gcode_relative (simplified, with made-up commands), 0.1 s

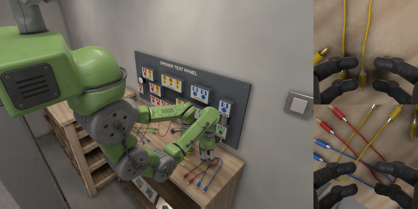R 537 -199 80, -1 0 -100, 72 69 -1, 24, tips 19 -20 130, 18 20 131, -18 20 131, -18 -20 131. L 578 -39 16, -1 0 -100, 65 76 0, 20, tips 19 18 130, 18 -18 131, -18 -18 131, -18 18 131. Base. Camera -58 -574 805, 54 67 -51, 75 -66 -6

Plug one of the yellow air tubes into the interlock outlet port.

T1 G91 G1 X0.0 Y0.0 Z0.0 A0.0 B0.0 C0.0 S24.3
T2 G91 G1 X1.1 Y-0.4 Z-2.6 A0.0 B0.0 C0.0 S20.2
